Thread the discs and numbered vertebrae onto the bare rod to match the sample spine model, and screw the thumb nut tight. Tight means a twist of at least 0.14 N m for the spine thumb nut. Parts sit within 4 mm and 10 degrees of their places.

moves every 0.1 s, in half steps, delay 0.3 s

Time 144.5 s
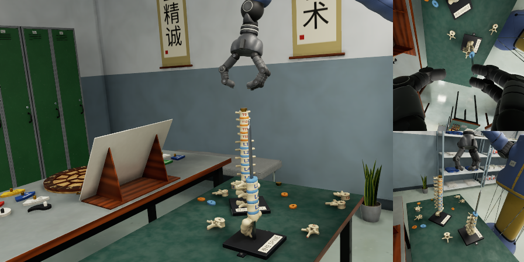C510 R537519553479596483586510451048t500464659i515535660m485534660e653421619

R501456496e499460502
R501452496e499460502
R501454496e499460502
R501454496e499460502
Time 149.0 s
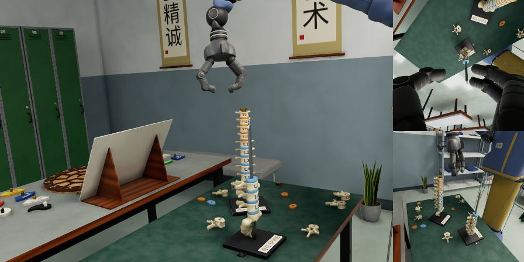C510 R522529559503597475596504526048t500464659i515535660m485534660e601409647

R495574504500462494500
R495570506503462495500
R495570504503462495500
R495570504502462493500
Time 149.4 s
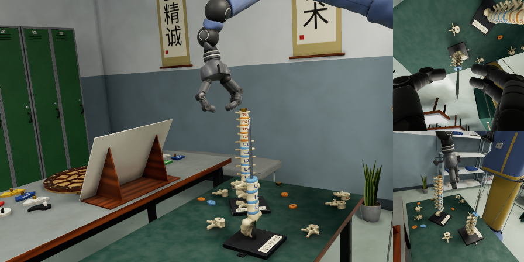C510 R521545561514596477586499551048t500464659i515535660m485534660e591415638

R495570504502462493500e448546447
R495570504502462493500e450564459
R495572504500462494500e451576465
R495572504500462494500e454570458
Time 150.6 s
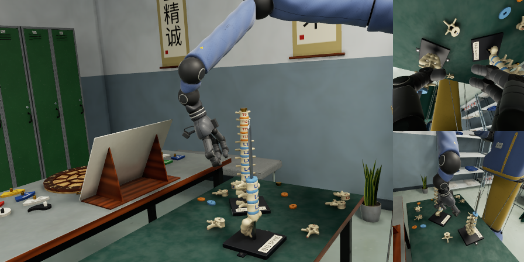C510 R517592565539592501518491598048t500464659i515535660m485534660e565450608

R496588499503462497500e476580430
R496592499503460497500e479586433
R496590499503462497500e483592436
R498588499503466497500e487588437
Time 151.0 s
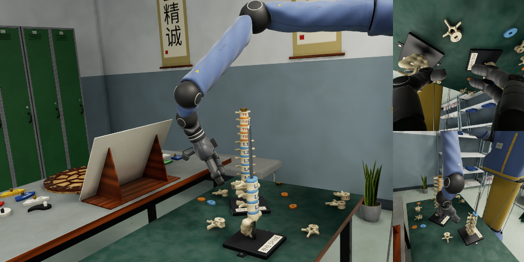C510 R516610565541591513491490599048t500464659i515535660m485534660e559465595

R497574497504472499500
R499554498502480499500
R499534498502486501500e499542475
R499522498502492501500e502540487
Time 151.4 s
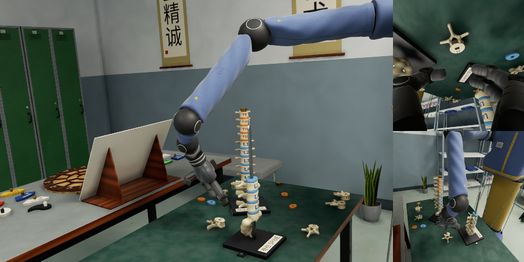C510 R515629566539589524465490593048t500464659i515535660m485534660e557481583

R501512498e502532493
R502504499500498500500e503518497
Re501512496
hold
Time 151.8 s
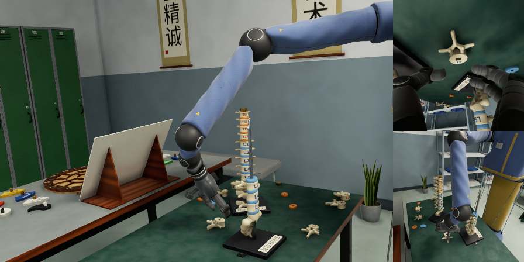C510 R515636566538588528457490590048t500464659i515535660m485534660e557487581

hold
hold
hold
R501498502
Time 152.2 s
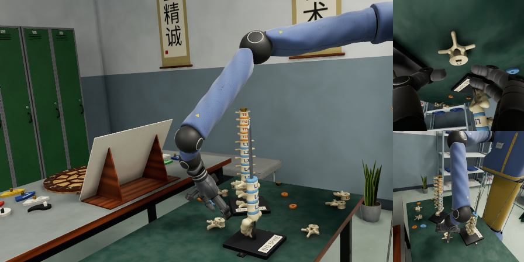C510 R515637566537588528457490589048t500464659i515535660m485534660e557488581

hold
hold
hold
R504514501
R505530503
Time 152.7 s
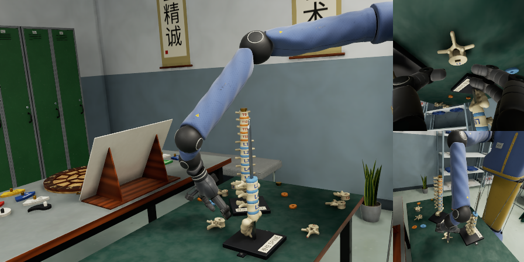C510 R515637566537588528457490590048t500464659i515535660m485534660e557488581

R505536503
R502532499
R502524499
R502516499
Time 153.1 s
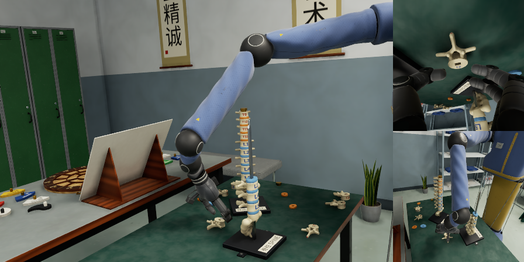C510 R515642567538588528457490590048t500464659i515535660m485534660e557492580

R502508499
R502504499
hold
hold
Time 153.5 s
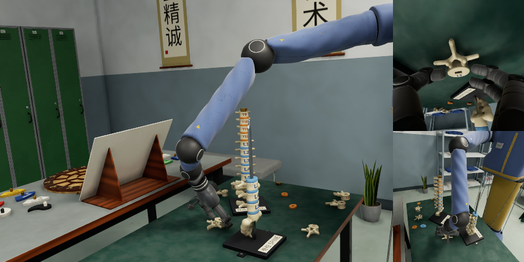C510 R515646567538588528457490590048t500464659i515535660m485534660e558496578

hold
Rt500508500i500491500m500491500
Rt500501501i500499500m500499500
Rt500502499i500498499m500498499
Rt500504498i500496499m500497499
Rt500506498i500494499m500495499
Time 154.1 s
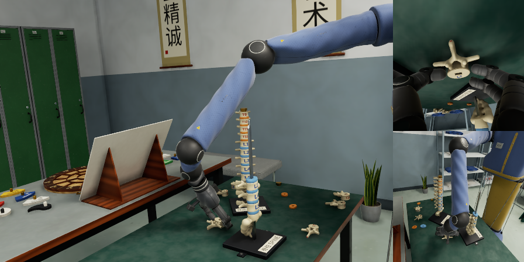C510 R515647567537588528457490590042t500467659i515531660m485531660e558496578

Ri500495499
Rt500505499i500495499m500497499
hold
hold
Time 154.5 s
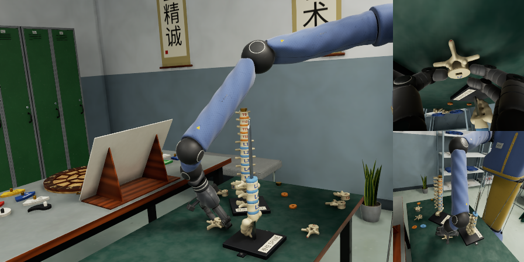C510 R515647567537588528457490590038t500469658i515531660m485528659e558496578

R502494499i500494498m500499500
R502492499
R502486499
R502480499
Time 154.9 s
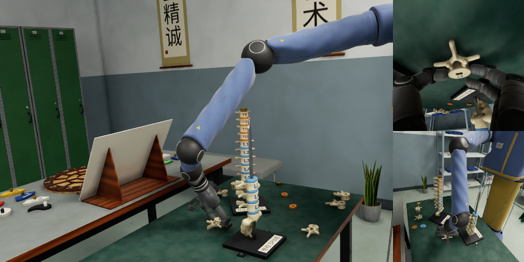C510 R515646567537588528457490590036t500469658i515531660m485526659e558496578

R502468499501502502500
R503454497501508502500
R505434494499514502500
R508418491497518503500
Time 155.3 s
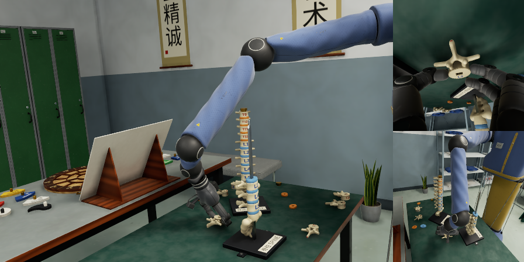C510 R515643567537589528457489590036t500470658i515531660m485525659e558492580

R512402490495524506500
R516390483495530506500
R519384480493534504500
R522386476491536505500
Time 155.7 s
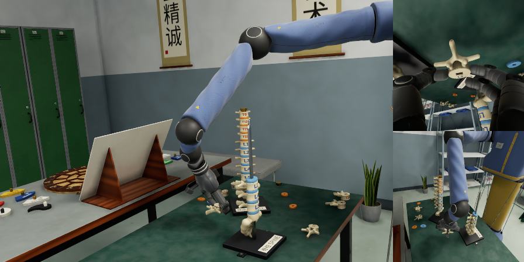C510 R516627565537590522469489594036t500470658i515531660m485525659e558479591

R521386479491538505500e529428581
R519386480490538503500e529426566
R519384480492540500500e533432567
R518382478492540500500e535444567
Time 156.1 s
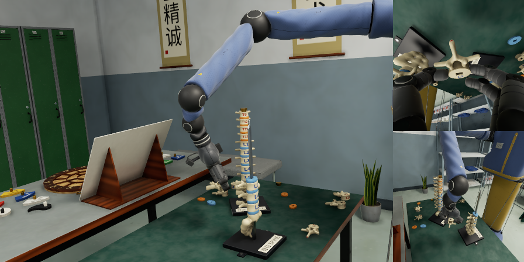C510 R520604561536593509493493600036t500470658i515531660m485525659e563463610

R518386478493540498500e535436552
R517386480494540495500e534434542
R516384478498540492500
R517386474498538492500t500505499i500493498m500499500e530446529
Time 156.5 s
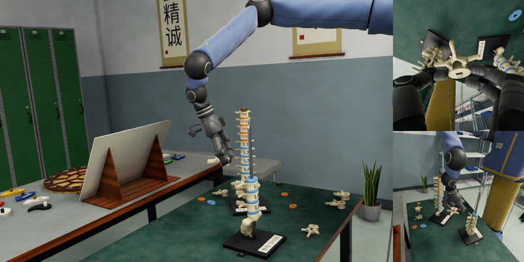C510 R523580557535594495521498598036t500470658i515531660m485525659e571448623

R518386469500538492500e528438516
R520388464501536489500e524446511
R523394453503534489500e521446502
R528404441503534489500e517448495
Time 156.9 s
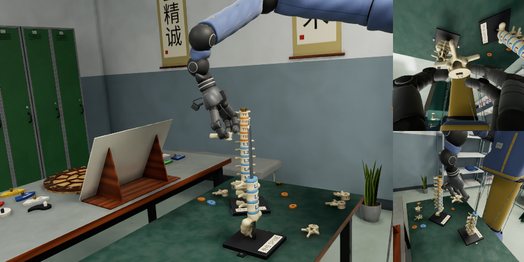C510 R527557552535592484547497588035t500470659i515531660m485524659e578434630

R536422426503532491500e509472495
R543444414501528491500e501502502
R542478418501524491500
R533504431500520494500
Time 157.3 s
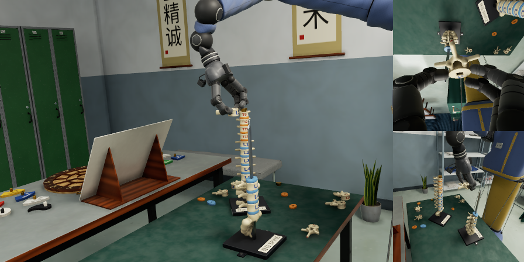C510 R533537541536591478566491574035t500470659i515531660m485524659e582424631

R523522451499514496500
R514524471499508496500
R508520485499506498500
R504512493
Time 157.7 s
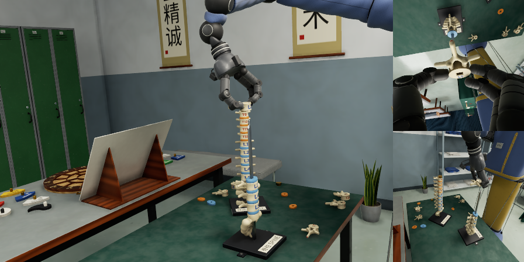C510 R540536527536590474576488564035t500470659i515531660m485524659e580429631

R503502495498502501500
hold
R501498498
hold
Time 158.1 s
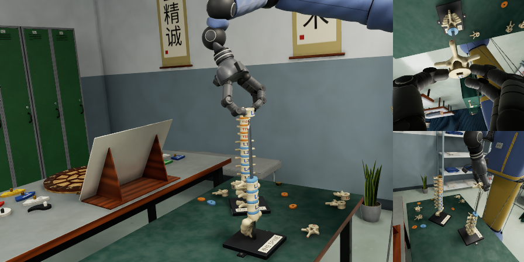C510 R541539526536589473578487562035t500470659i515531660m485524659e579433632

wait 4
R501498496
hold
hold
hold
R501504496501500502500
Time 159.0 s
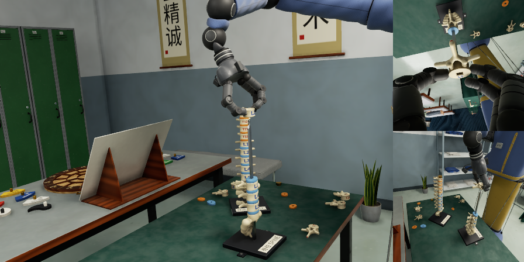C510 R540539526536589472578488562035t500470659i515531660m485524659e579433632

R500510494499500504500
R500512494
R499508496
R501508498
R501506498
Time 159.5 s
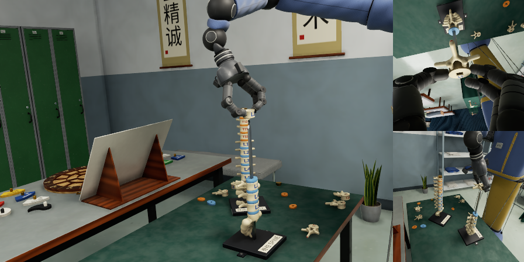C510 R540541525535589472578489562035t500470659i515531660m485524659e579435633

R501506498
hold
hold
hold
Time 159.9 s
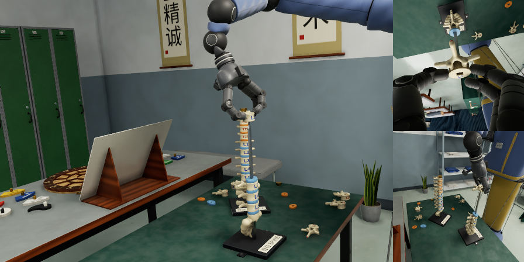C510 R540543525535589472578489562035t500470659i515531660m485524659e579436633

R503502497
R501506498
R501510498
R501512496
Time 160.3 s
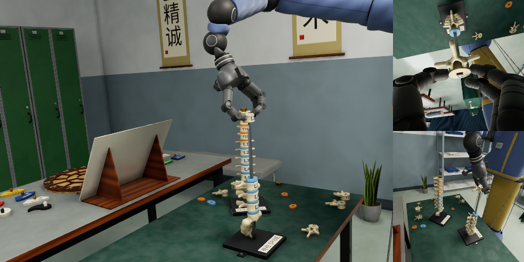C510 R540543525535589472578489562035t500470659i515531660m485524659e579436633

R501518496
R501526498
R501534498
R501542498
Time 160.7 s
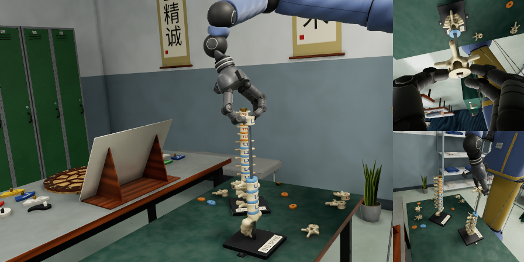C510 R540546525535589472578489562035t500470659i515531660m485524659e578438633

R501554498
R501566498
R501576498e485546492
R501584498e484550490
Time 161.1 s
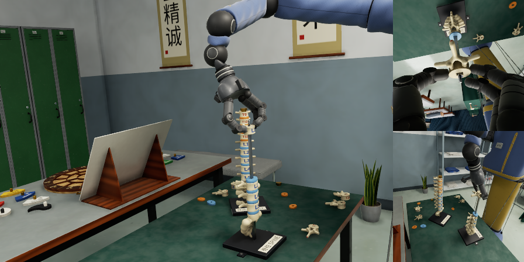C510 R540556525535589472578489562035t500470659i515531660m485524659e576444633

R501590498e485556492
R501590498e486558490
R501574498
R501558498
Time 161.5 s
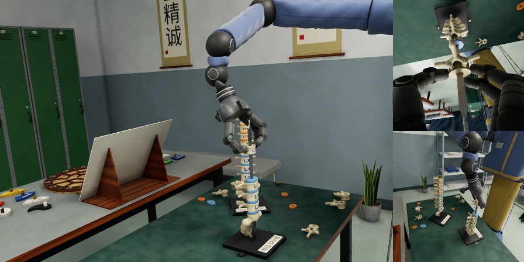C510 R540573525535589472578489562035t500470659i515531660m485524659e573454631

R501538498
R501526498
R501512498
R501506498
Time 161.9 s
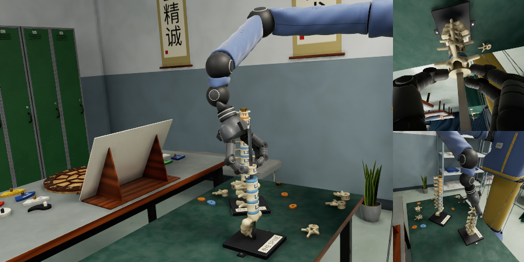C510 R540587525535589472578489562035t500470659i515531660m485524659e571463630

R501502498
hold
hold
hold
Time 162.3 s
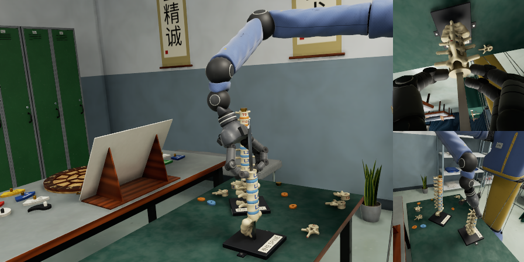C510 R540589525535589472578489562035t500470659i515531660m485524659e571464630

Rt500502499i500496499
R501500498t500501500i500499500
Rt500498500i500501500m500502500
R501496498t500497500i500503500m500503500
R499490498t500496500i500504501m500505500
R496484501t500495500i500505504m500508501
R493472504t500497500i500502501
R489462512i500499498m500505501
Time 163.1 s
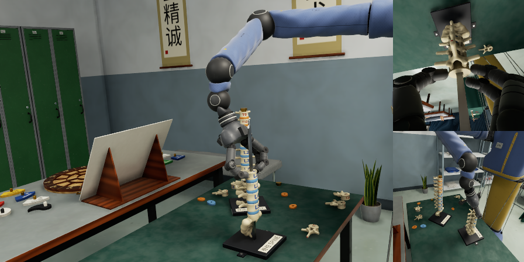C510 R540588525535589472578489562041t500467659i515534661m485527659e571464630

R479464534
R469478562
R459494586501500498500
R455508598501502496500
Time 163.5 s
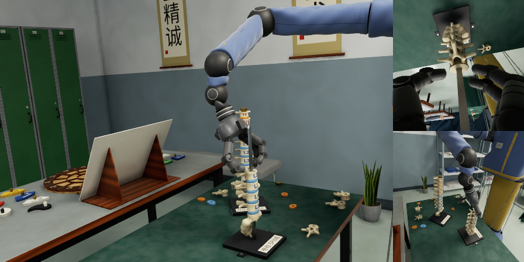C510 R537582529534590472578490562048t500464659i515535661m485533660e573459631

R453518600501506496500
R455526600501508498500
R455532598504510499500
R454538596504512499500e502516506
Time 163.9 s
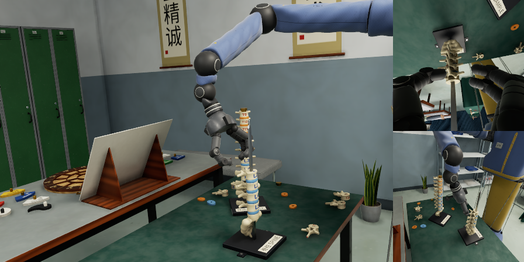C510 R528584548536589471579488560048t500464659i515534660m485534660e576458637

R457546593504514499500
R461552591504514499500
R468560587504514499500m500501500
R472568586502514501500
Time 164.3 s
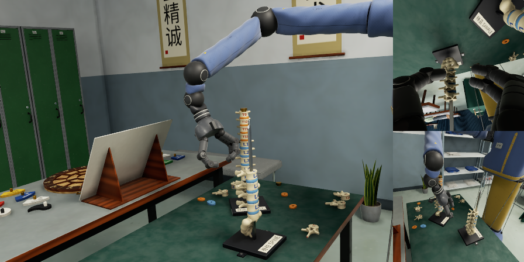C510 R518592569535588469583486553048t500464659i515534660m485534660e577461639

R478570586503514503500
R485572586504514505500
R488572583504514505500
R492574584504514505500
